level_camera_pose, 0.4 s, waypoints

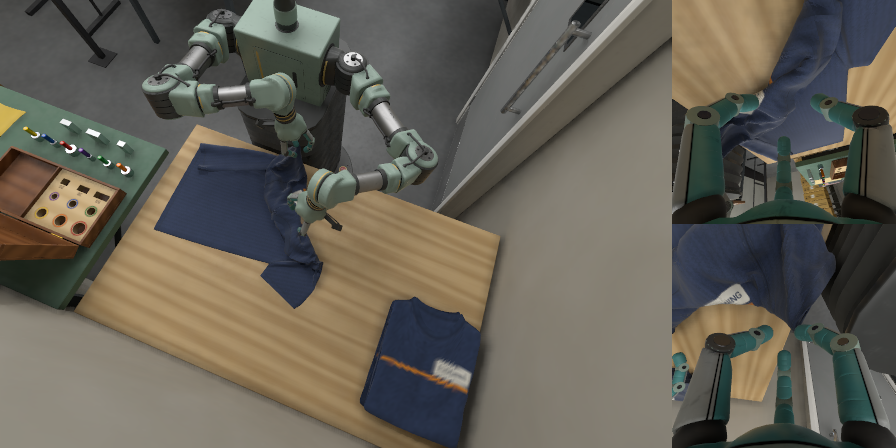R -86 858 552, 16 99 -6, 59 -4 81, 30, tips 0 -23 147, 20 11 147, -20 12 146. L -64 877 326, -30 95 6, -15 1 -99, 66, tips 0 42 146, 35 -20 146, -35 -20 146. Base. Camera 1822, 4 94 33, 100 -4 0
R479715388516599494559496581030t500500500i500500500m500500500 L484719331470595506485501401066t500500500i500500500m500500500 B500500500

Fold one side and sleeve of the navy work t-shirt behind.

Ri500501500 L470726336480598503469496405054t500498500i499501501m501501501
